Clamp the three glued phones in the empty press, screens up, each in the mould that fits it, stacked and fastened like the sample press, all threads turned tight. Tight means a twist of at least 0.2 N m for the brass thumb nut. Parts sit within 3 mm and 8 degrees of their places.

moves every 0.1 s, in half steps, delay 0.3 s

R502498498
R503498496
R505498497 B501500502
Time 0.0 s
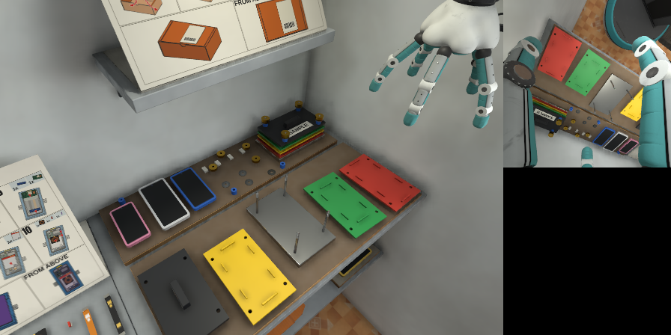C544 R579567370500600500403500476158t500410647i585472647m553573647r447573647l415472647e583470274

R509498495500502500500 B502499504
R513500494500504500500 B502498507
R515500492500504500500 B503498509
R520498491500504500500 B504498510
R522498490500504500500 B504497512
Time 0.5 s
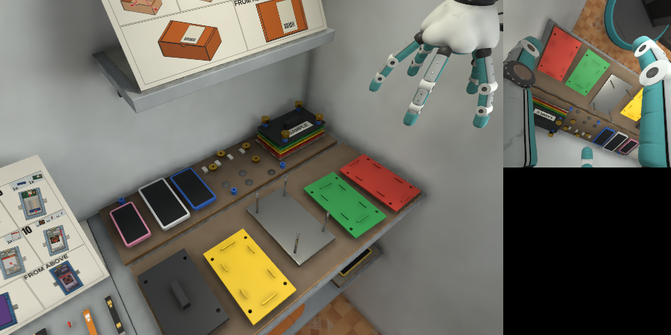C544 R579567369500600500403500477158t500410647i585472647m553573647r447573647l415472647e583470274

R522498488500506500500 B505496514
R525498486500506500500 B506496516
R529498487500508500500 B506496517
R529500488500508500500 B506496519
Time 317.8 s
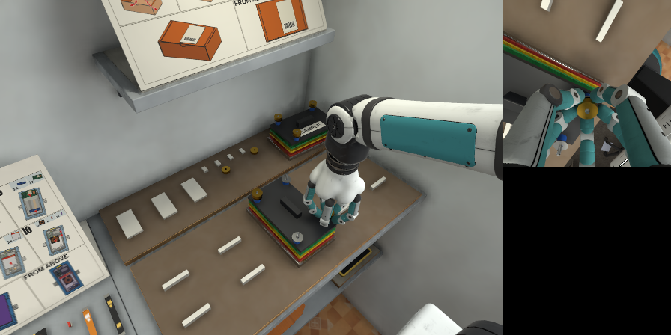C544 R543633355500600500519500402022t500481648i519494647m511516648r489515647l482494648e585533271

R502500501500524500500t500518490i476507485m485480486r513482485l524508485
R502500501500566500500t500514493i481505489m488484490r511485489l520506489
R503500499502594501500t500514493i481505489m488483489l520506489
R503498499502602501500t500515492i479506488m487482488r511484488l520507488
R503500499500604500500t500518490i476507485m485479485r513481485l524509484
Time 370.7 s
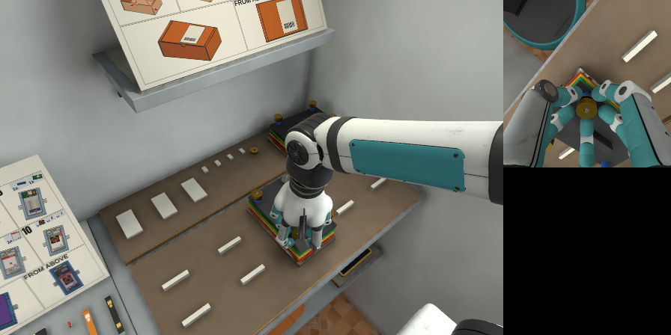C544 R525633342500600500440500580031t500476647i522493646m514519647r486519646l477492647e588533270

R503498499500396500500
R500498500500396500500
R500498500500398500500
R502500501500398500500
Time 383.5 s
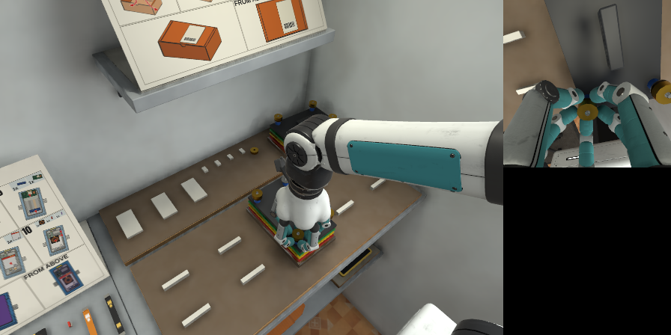C544 R525634342500600500584500446027t500479645i520493646m512517645r486517645l480494646e587533271

R502500501500396500500t500499501r501501501
R502498501500396500500t500499500i501500500m501500500
R502498501500396500500t500499500
R503500499500396500500
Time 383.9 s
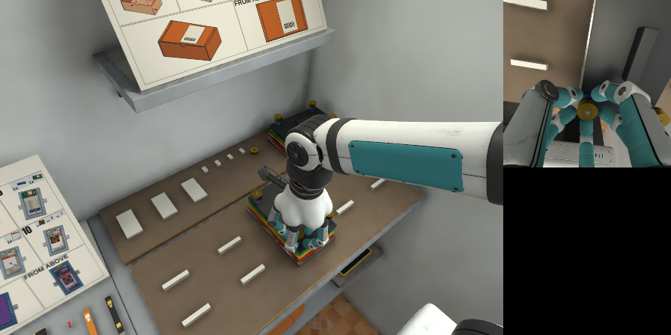C544 R525634341500600500600500496030t500478646i522493646m513519646r486518646l478493646e587533271

R502500501500396500500
R502498501500396500500
R502498501500396500500
R503500499500396500500
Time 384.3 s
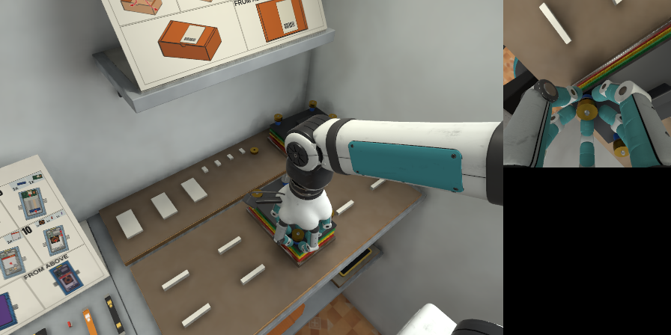C544 R525634341500600500573500568031t500477646i522493646m514519646r486519647l478493647e587533271

R503500499500396500500
R502500501500396500500
R502498501500396500500
R502498501498396499500
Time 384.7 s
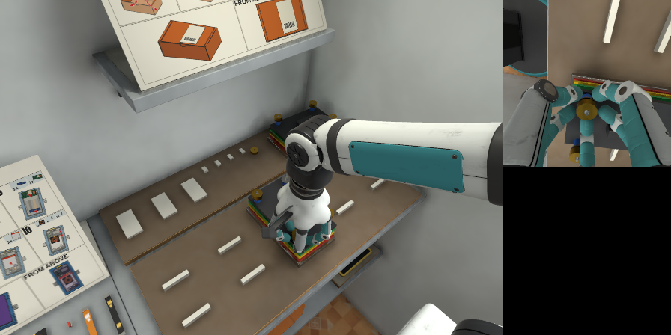C544 R525634341500600500504500600031t500476646i522493646m514519646r486519647l478493647e587533271

R502498501500396500500
R502500501500396500500
R503500499500396500500
R503500499500396500500r501499500l502500500
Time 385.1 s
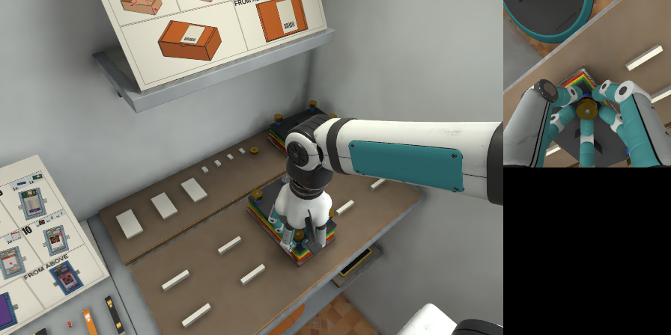C544 R525634342500600500425500566031t500476646i522493646m514519646r486519647l478493647e587533271

R502498501500396500500t500504500i496501500m498497500r503496500l505501500
R502498501500396500500t500505500m497497500l506502500
R502500501500422500500i496501500m497497500r503495499l506502499
R503500499500464500500t500505500i495502500m497496500r503495499l506502499
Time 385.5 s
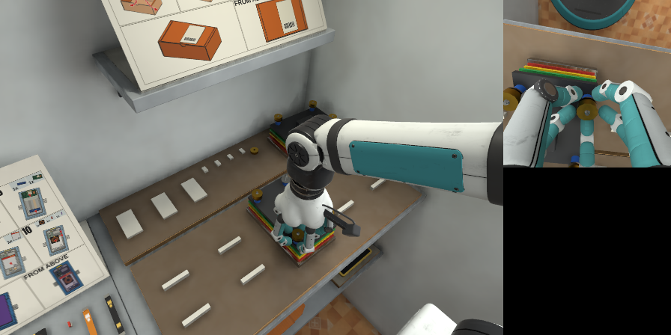C544 R525634341500600500400500504031t500477646i522493646m514519646r487519647l479493647e587533271

Rt500499500m497496500r501500499l501501499
Rt500504498i495502497m497495497r505495497l506503497
Rt500511494i486504491m492488491r511487491l516506490
R502500501500528500500t500514493i483505489m490485489r513484489l520507488
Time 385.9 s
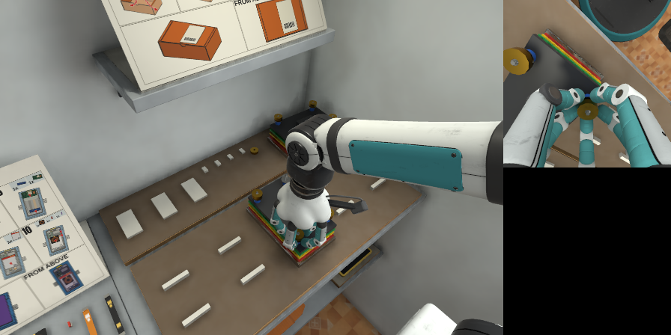C544 R525634342500600500408500460023t500481647i518494647m511516647r488515647l483494648e587533271

R502498501500570500500t500512493i484505490m491486490
R500496500500596500500m490487491r511485489l519505489
R501496498500602500500t500512493i484508490m488487490r511484488l520504488
R501496498500604500500t500515492i481510487m486484487r513481486l523505485
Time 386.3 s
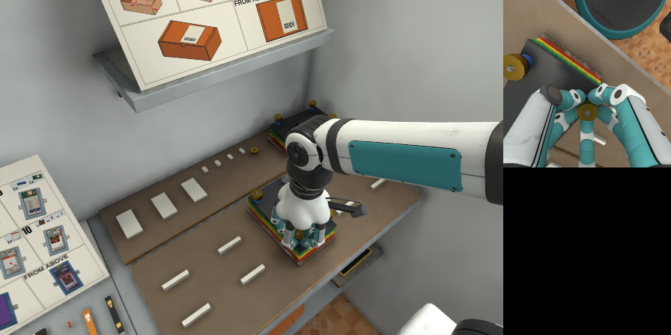C544 R525634342500600500403500475019t500483646i517493646m511514646r490514646l484496646e587533271

R501496498500604500500t500516490i478511485m484482485r514479484l525505483
R500496500502604501500
R500496500502604501500i479511485r515480484
R500494500500604500500t500516491m485483486
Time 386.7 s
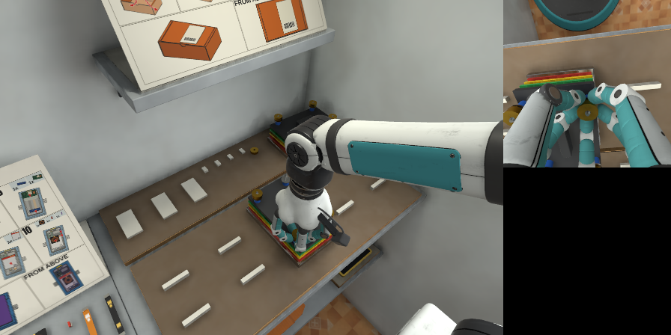C544 R525634342500600500418500557019t500483646i516493646m511514646r489514646l484496646e587533271

R502494501499604502500
R502494501502604501500
R502494501502606501500
R501494503500606500500
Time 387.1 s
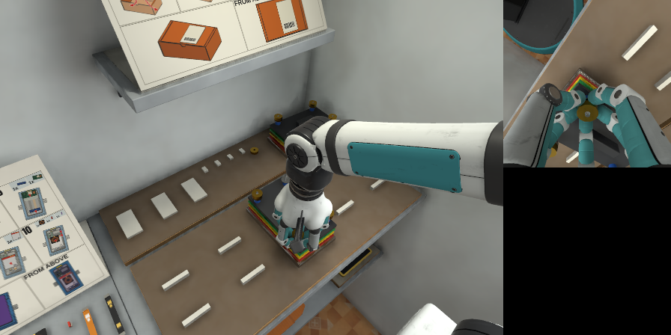C544 R525634341501600500472500596018t500483645i516494645m510514645r489513646l485495646e587533271

R501494503500604500500
R502494501500604500500
R502494501502604501500i480511486r517481484l526504483
R502494501502604501500
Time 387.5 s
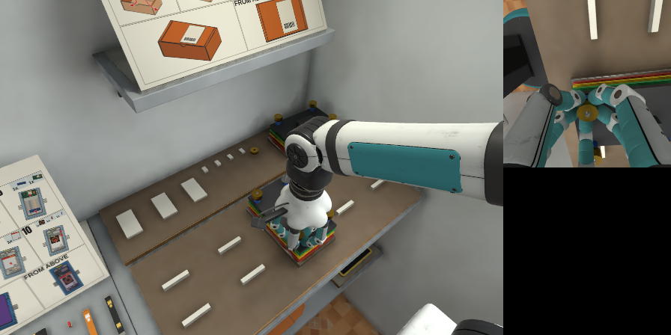C544 R525635341500600500549500587018t500483646i516494645m510514645r488513646l485495646e587533271

R502494501500604500500
R502494501500604500500t500514492i481509488m487484487r515483486l523504485
R503494502500604500500t500506497i491505495m494492495r507492495l511502494
R503494502500604500500t500499500i500500501m500499500r500499500l500500501
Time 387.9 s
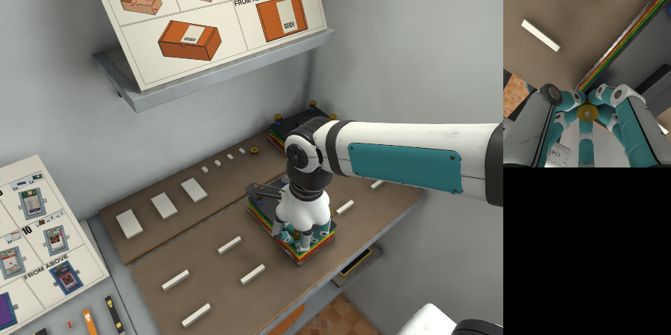C544 R525635341500600500596500528018t500483646i516494645m510515646r489513646l485495646e587533271

R502496501500578500500i501500500m500501500r500501500l499500500
R502498501500536500500r500500499
Rt500500499i501501499m500501500r500500499
Rt500498500i502500499m500501499r499500499l500499499
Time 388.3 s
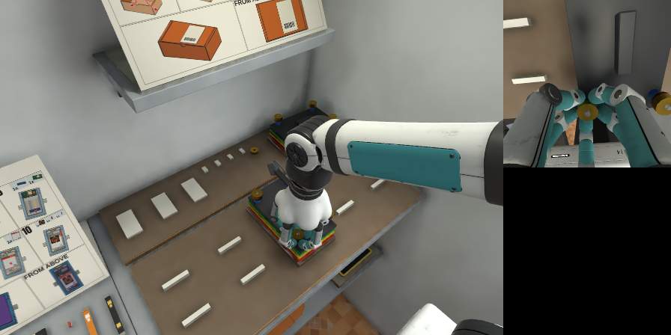C544 R525634341500600500589500454022t500481646i517493647m511515646r488514647l483495647e587533271

Rt500496500i503500499m501503499r498501499l498498499
Rt500497500r498502499
Rt500499500i501500500m501501500r499501500
Rr500502500l498499500
Rt500499501i501500501m501500501l498499500
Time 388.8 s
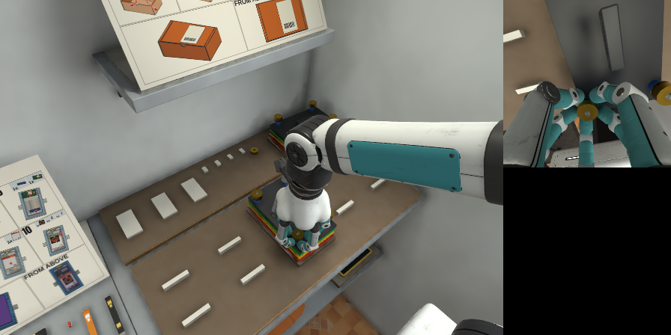C544 R525634342500600500585500447025t500480646i519493645m512517646r486516646l481495647e587533271

Ri502500501
R503498499t500498501m501501501r500502501l498499501
R503486499t500498500
R502468501i502500500m501501500
R502458508500490500500l499500500
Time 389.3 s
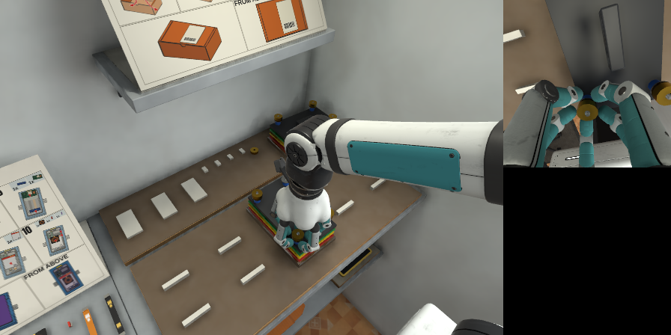C544 R525634342500600500585500447030t500477647i521493646m513519646r486518646l478493646e587533271

R500460519500476500500
R497470528500466500500
R492482535500462500500
R487488548503450499500
